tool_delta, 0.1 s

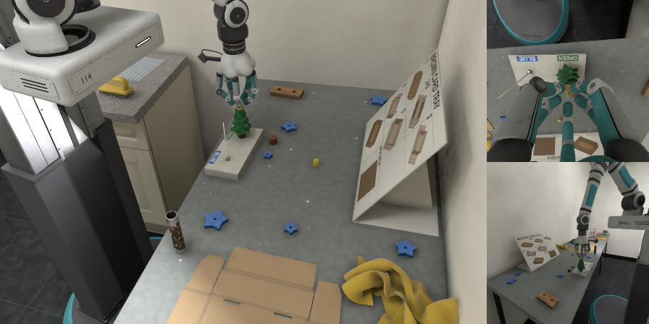R -56 614 1022, 0 100 0, 97 0 25, 24, tips 0 -20 145, 19 -6 146, 12 16 146, -12 16 145, -18 -6 146. Base. Camera 1568, -5 64 77, 100 7 0

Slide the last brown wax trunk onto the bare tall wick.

R499505473500500510509t500496501i505499501m502503501r498503501l495499501 B500500500
